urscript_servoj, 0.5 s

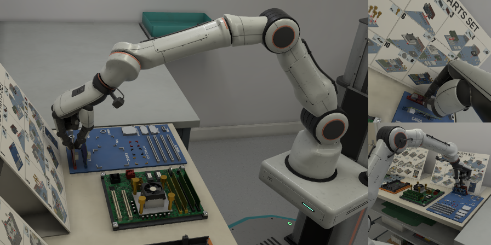R joints 25 32 77 -23 40 1, 740 -332 65, -4 -8 -100, 87 -50 0, 0, tips 21 57 176, 24 75 178, 9 64 89, -14 61 79, -31 59 73. Torso joints 357. Base. Camera 1209 690 791, -56 -66 -49, -80 60 11
servoj([0.4365, 0.5602, 1.3460, -0.4000, 0.7000, 0.0159])
rq_move(255)
set_thumb([0.021, 0.057, 0.176])
set_index([0.024, 0.075, 0.178])
set_middle([0.009, 0.064, 0.089])
set_ring([-0.014, 0.061, 0.079])
set_little([-0.031, 0.059, 0.073])
set_torso([0.357])
set_base([0.000, 0.000, 0.0000])

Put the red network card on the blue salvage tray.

servoj([0.4347, 0.5561, 1.3531, -0.4022, 0.6962, 0.0218])
set_thumb([0.026, 0.071, 0.171])
set_index([0.025, 0.062, 0.173])
set_little([-0.030, 0.058, 0.073])
